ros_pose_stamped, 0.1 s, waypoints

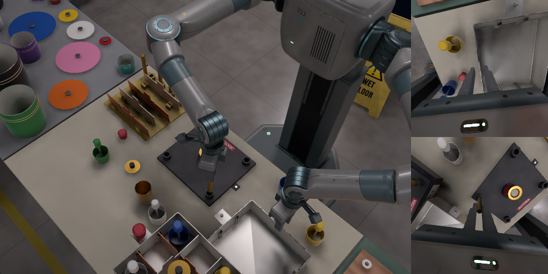R 611 31 953, 0 -1 -100, -86 -51 1, 15. L 554 288 909, 0 0 -100, 100 -4 0, 27. Base. Camera 1089 481 2111, -40 -40 -82, -71 70 1
right_pose: {position: {x: 0.6110, y: 0.0307, z: 0.9534}, orientation: {x: 0.868, y: -0.497, z: 0.000, w: 0.004}}
right_gripper: {position: 0.0149}
left_pose: {position: {x: 0.5539, y: 0.2879, z: 0.9087}, orientation: {x: 0.720, y: 0.694, z: -0.002, w: 0.000}}
left_gripper: {position: 0.0266}
base: {forward: 0.0000, left: 0.0000, turn_left: 0.000}

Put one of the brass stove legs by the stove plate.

right_pose: {position: {x: 0.6128, y: 0.0320, z: 0.9525}, orientation: {x: 0.868, y: -0.497, z: -0.001, w: 0.000}}
right_gripper: {position: 0.0074}
left_pose: {position: {x: 0.5539, y: 0.2876, z: 0.9088}, orientation: {x: 0.721, y: 0.693, z: -0.004, w: 0.001}}
base: {forward: 0.0008, left: 0.0000, turn_left: 0.001}
